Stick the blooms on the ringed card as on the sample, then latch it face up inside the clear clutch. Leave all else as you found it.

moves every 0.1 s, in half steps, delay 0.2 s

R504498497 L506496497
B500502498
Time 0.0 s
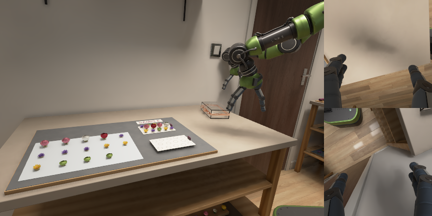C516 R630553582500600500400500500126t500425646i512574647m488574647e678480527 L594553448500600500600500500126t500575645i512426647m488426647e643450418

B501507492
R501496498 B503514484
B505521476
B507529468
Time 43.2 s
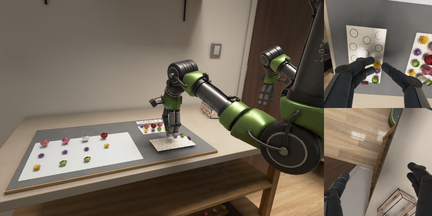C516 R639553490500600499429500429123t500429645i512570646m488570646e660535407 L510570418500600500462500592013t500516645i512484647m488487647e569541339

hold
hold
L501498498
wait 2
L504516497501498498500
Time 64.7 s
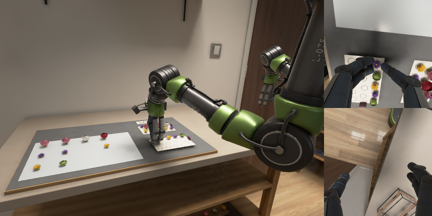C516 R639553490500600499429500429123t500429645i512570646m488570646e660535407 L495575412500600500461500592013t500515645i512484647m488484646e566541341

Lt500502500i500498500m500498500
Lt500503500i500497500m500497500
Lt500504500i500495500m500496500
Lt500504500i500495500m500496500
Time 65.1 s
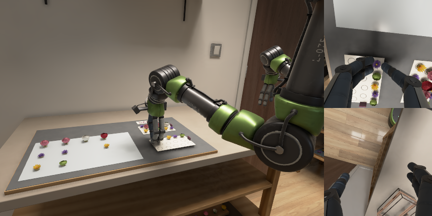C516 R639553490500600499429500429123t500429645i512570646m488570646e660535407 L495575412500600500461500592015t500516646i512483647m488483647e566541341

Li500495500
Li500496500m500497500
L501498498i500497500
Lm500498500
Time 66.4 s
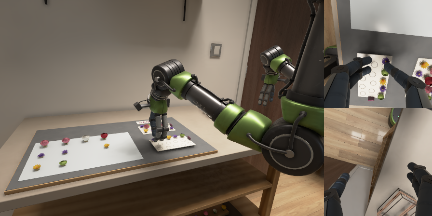C516 R639553490500600499429500429123t500429645i512570646m488570646e660535407 L498570406500600500461500592025t500521646i512479646m488479647e569541338

hold
L501494498
L501478498t500501500
L479472493500506500500
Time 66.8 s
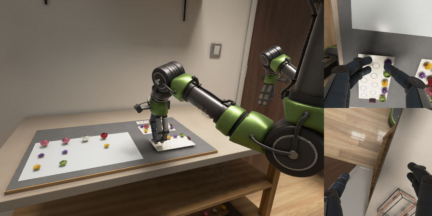C516 R639554490500600499429500429123t500429645i512570646m488570646e660535407 L498572406500600500461500592024t500521645i512479646m488479647e569541338

L442476481500518500500
L405488470500530500500
L385494461500538500500
L377496459500542500500
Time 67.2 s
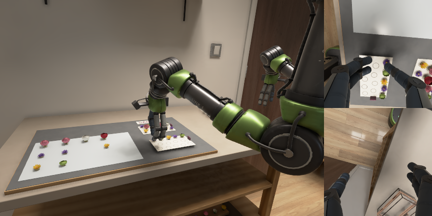C516 R639553490500600499429500429123t500429645i512570646m488570646e660535407 L495568405500600500464500593025t500522646i512480646m488479647e567541340

L375496458500542500500
L377496459500542500500
L377496459502540501500
L379496460502540501500
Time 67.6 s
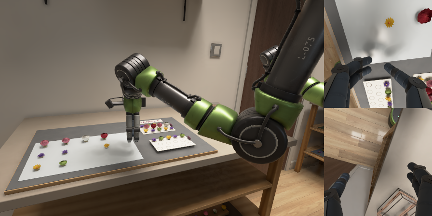C516 R639553490500600499429500429123t500429645i512570646m488570646e660535407 L475568399501600500486500599025t500522646i512480646m488479647e551539346

L379496460501540503500
L379494460499542502500
L379494460499542502500
L388494463500538500500
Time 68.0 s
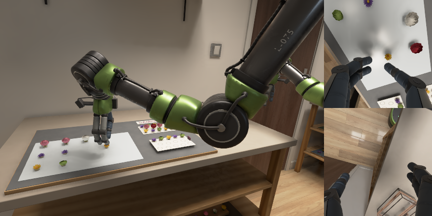C516 R639553490500600499429500429123t500429645i512570646m488570646e660535407 L454568393501600500510500599025t500522646i512480646m488479647e532532349

L408496469500532500500
L437496478500522500500
L468496488
hold
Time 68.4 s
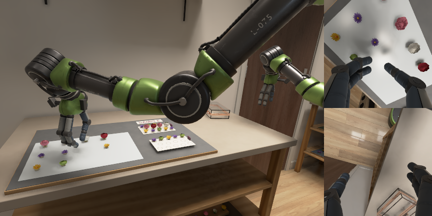C516 R639553490500600499429500429123t500429645i512570646m488570646e660535407 L434568387501600500532500595025t500522646i512480646m488479647e512519350

hold
hold
hold
hold
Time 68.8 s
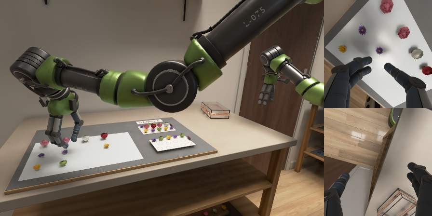C516 R639553490500600499429500429123t500429645i512570646m488570646e660535407 L429567385501600500537500593025t500522646i512480646m488479647e507515350

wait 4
L486514509501500503500
L472530519
L470546518
L480548512
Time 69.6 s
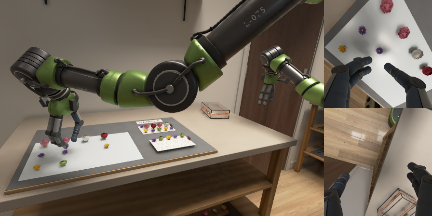C516 R639553490500600499429500429123t500429645i512570646m488570646e660535407 L429568386500600500537500593025t500522646i512480646m488479647e507515351

L494536503
hold
hold
hold
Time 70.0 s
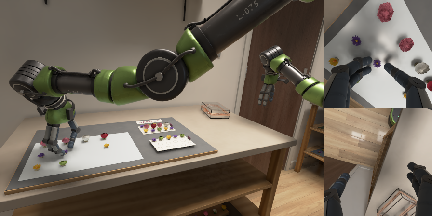C516 R639553490500600499429500429123t500429645i512570646m488570646e660535407 L425576388500600500537500593025t500522646i512480646m488479647e502510352

hold
L503498499
Lt500495500i500505500m500505500
hold
Lt500495500m500505500
Lt500495500i500505500m500505500
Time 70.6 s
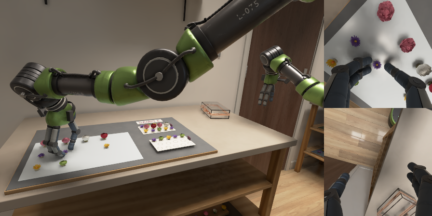C516 R639553490500600499429500429123t500429645i512570646m488570646e660535407 L425577388500600500537500593024t500521646i512480646m488480647e502510352

Lt500499500i500501500m500505500
Lt500499500m500501500
Lt500496498i500503499m500502499
hold
L503496499t500495498i500504499m500503499
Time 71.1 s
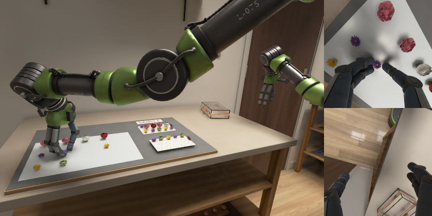C516 R639553490500600499429500429123t500429645i512570646m488570646e660535407 L425577388500600500537500593016t500517646i512484647m488485647e502510352

L503492499t500496499
L509474500
L523446503
L552436509500504500500
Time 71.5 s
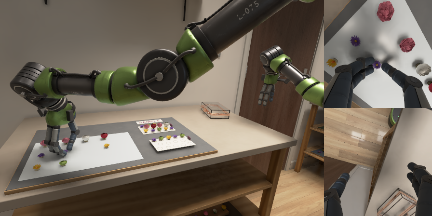C516 R639553490500600499429500429123t500429645i512570646m488570646e660535407 L425576388500600500537500593014t500516645i512484647m488485647e502510352

L588448518500510500500
L618472525500516500500
L634488529498520499500
L641496530498520499500
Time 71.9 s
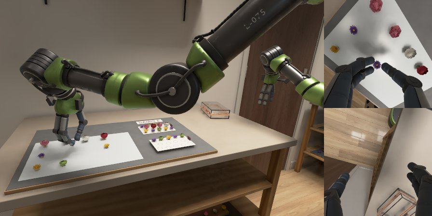C516 R639553490500600499429500429123t500429645i512570646m488570646e660535407 L434567390499600500540500592014t500516645i512484647m488485647e509517352

L643500529499520497500
L645502530501520498500
L645500530501520498500
L643500529501520498500
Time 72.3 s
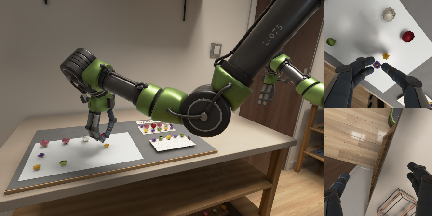C516 R639553490500600499429500429123t500429645i512570646m488570646e660535407 L457567395499600500550501586014t500516645i512485647m488485647e526529352

L643500529499520497500
L642500531499520497500
L642500531498520499500
L641500530500520500500
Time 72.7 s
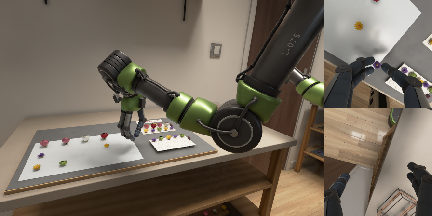C516 R639553490500600499429500429123t500429645i512570646m488570646e660535407 L481567400499600500560500580014t500516645i512485647m488485647e543536350

L642500528501520498500
L642502528501518498500
L642506528501516498500
L629512526
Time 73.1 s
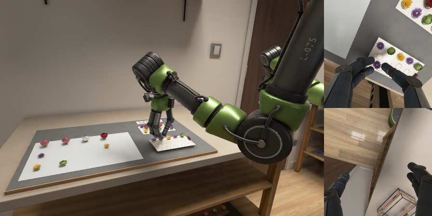C516 R639553490500600499429500429123t500429645i512570646m488570646e660535407 L505567405499600500569501572014t500516645i512485647m488485647e558540346

L609514522501506498500
L578514515
hold
L517504502
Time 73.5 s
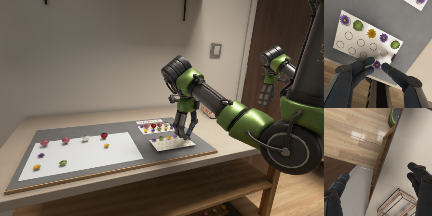C516 R639553490500600499429500429123t500429645i512570646m488570646e660535407 L526569410499600499573501568014t500516645i512485647m488485647e569541339

hold
hold
hold
hold
hold
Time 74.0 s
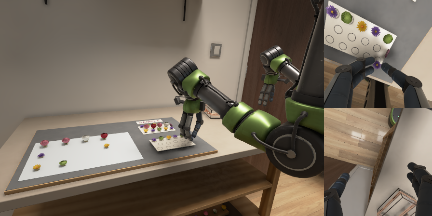C516 R639553490500600499429500429123t500429645i512570646m488570646e660535407 L529570410500600500573500568014t500516645i512485647m488485647e571541337

L499498497
hold
L498500499
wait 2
L501498498
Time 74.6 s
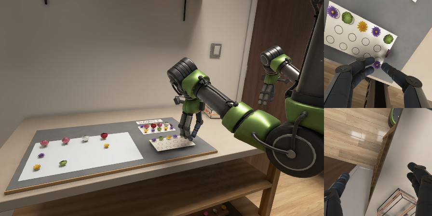C516 R639553490500600499429500429123t500429645i512570646m488570646e660535407 L529570410500600500573500568014t500516645i512485647m488485647e571541337

hold
L502508496
L502524496
L502530496m500504499
L501522498
hold
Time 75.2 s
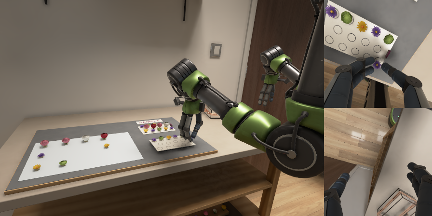C516 R639553490500600499429500429123t500429645i512570646m488570646e660535407 L529572410500600500573500568014t500516645i512485647m488485647e571541337

hold
hold
hold
Lt500499499i500502499m500502499
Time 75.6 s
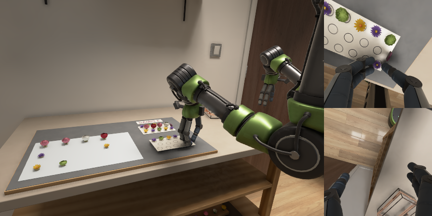C516 R639553490500600499429500429123t500429645i512570646m488570646e660535407 L529574410500600500573500568013t500516645i512485647m488485647e571541336

Lt500501500i500500501m500500501
Lt500502500i500498500m500498500
Lt500502500i500497500m500497500
Lt500504500i500496499m500496499
Lt500504500i500496500m500496500
Lm500496500
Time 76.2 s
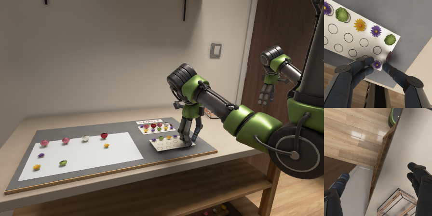C516 R639553490500600499429500429123t500429645i512570646m488570646e660535407 L529574410500600500573500568018t500518645i512483647m488484647e572541336

hold
L502490496i500499500
L500474496
L489468487
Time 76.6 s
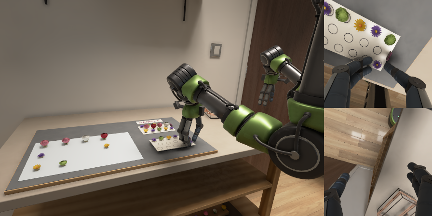C516 R639553490500600499429500429123t500429645i512570646m488570646e660535407 L529574410500600500573500568025t500522645i512480647m488480647e572541336

L473474474
L469490470
L478502477
L490508488
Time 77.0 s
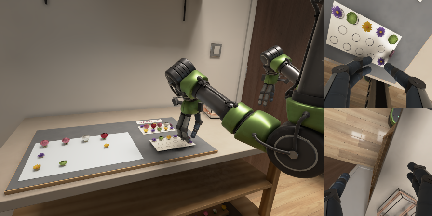C516 R639554490500600499429500429123t500429645i512570646m488570646e660535407 L526570408500600500573500568025t500522645i512479647m488479647e571541337

L500510496
L501508498
hold
L501494498
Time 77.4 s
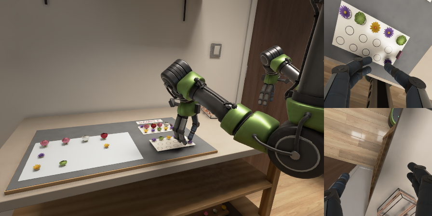C516 R639553490500600499429500429123t500429645i512570646m488570646e660535407 L524572406500600500573500568025t500522645i512479647m488479647e571541337

L501480498
L485472499500492500500
L459476496500476500500
L433488494500462500500
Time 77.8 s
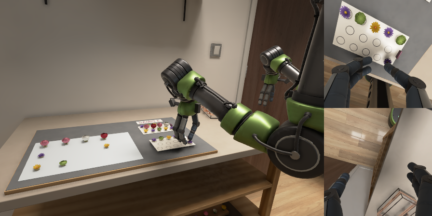C516 R639554490500600499429500429123t500429645i512570646m488570646e660535407 L524570406500600500573500568025t500521645i512479647m488479647e571541337

L420496493500456500500
L414498495500454500500
L415498493500452500500
L413496492499452502500
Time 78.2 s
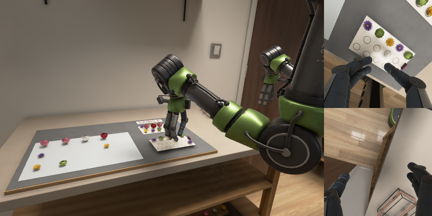C516 R639553490500600499429500429123t500429645i512570646m488570646e660535407 L514568405501600500558500582025t500521645i512479647m488479647e567541340

L415496493501452503500
L415496493501454503500
L415498493501454503500
L415498493499454502500
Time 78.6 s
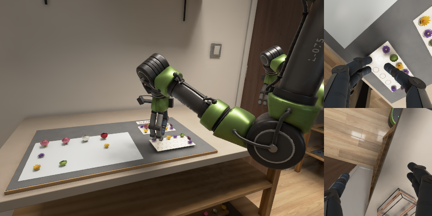C516 R639553490500600499429500429123t500429645i512570646m488570646e660535407 L499568405501600500533500594025t500521645i512479647m488479647e562541343

L414498495499452502500
L415496493500452500500
L415496493502452501500
L415496493501452503500
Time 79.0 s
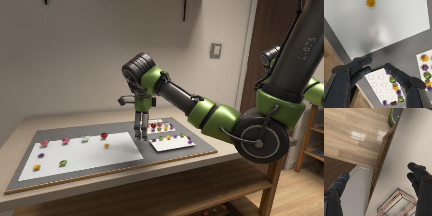C516 R639553490500600499429500429123t500429645i512570646m488570646e660535407 L484568404501600500506500600025t500521645i512479647m488479647e555540346

L417498494501454503500
L419496495499454502500
L424496493499458502500
L441496496499466502500
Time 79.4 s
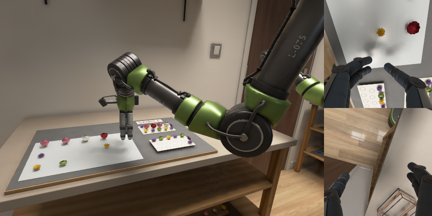C516 R639553490500600499429500429123t500429645i512570646m488570646e660535407 L470568403501600500478500598025t500521645i512479647m488479647e548538348

L465496497
hold
hold
hold
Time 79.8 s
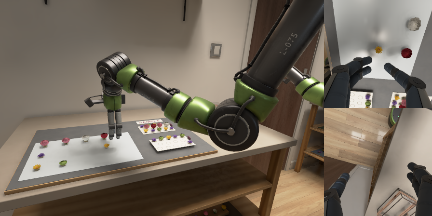C516 R639553490500600499429500429123t500429645i512570646m488570646e660535407 L460567403500600500461500592025t500521645i512479647m488479647e542536351

hold
hold
hold
L504498500
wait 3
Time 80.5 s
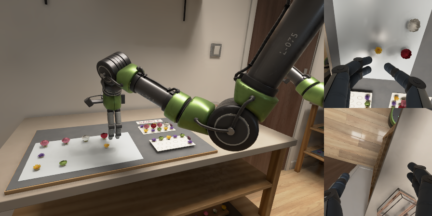C516 R639553490500600499429500429123t500429645i512570646m488570646e660535407 L460567403500600500461500592025t500521645i512479647m488479647e542536351

L482516491
L466532484
L466548484503500499500
L479552489
L494538494
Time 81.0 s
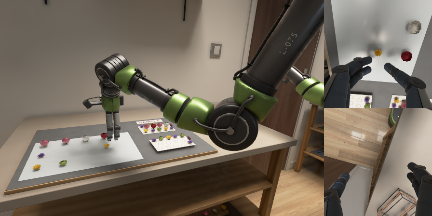C516 R639553490500600499429500429123t500429645i512570646m488570646e660535407 L458570402500600500461500592025t500521645i512479647m488479647e541535351

hold
hold
hold
hold
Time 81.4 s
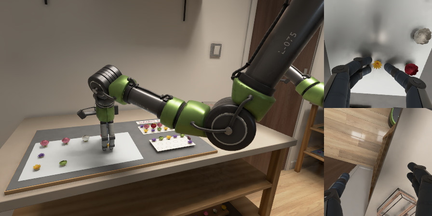C516 R639553490500600499429500429123t500429645i512570646m488570646e660535407 L455577401501600501461500592025t500521645i512479647m488479647e540535350

Lt500496500i500504500m500505500
Lt500495500i500505500
Li500505500m500506500
Lt500495500i500505500m500506500
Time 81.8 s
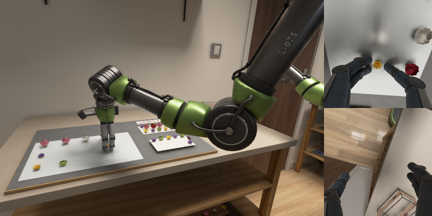C516 R639553490500600499429500429123t500429645i512570646m488570646e660535407 L455577401500600501461500592022t500520645i512481647m488481647e540535350

Lt500501500i500502500m500506500
Lt500501500i500501500m500506500
Lt500498499i500502499m500501499
Lt500494499i500504499m500502499
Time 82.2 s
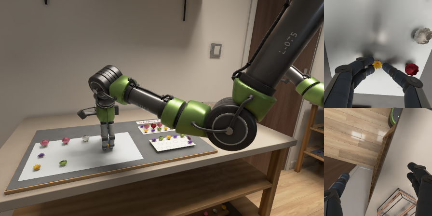C516 R639553490500600499429500429123t500429645i512570646m488570646e660535407 L455577401500600501461500592016t500518646i512484647m488487647e540535350

hold
L500494500t500495499m500502499
L503488499
L513462500
L531440501
L567440506
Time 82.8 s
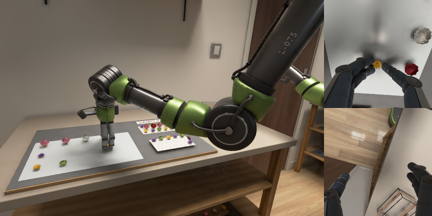C516 R639553490500600499429500429123t500429645i512570646m488570646e660535407 L455576401500600501461500592013t500516646i512484647m488487647e540535350

L602460509
L627482513498500499500
L636492514
L638498513
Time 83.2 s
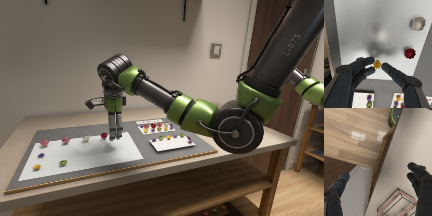C516 R639553490500600499429500429123t500429645i512570646m488570646e660535407 L464568402500600501461499592013t500516646i512484647m488488646e545537349

L638500513500500500500
L639502511
L640502514
L640506514
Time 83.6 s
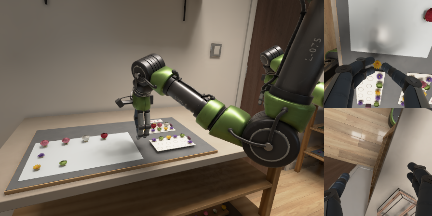C516 R639553490500600499429500429123t500429645i512570646m488570646e660535407 L486567404500600500461500592013t500516646i512484647m488488646e561541343

L634510513498500499500
L617512510
L594512507
L557510503
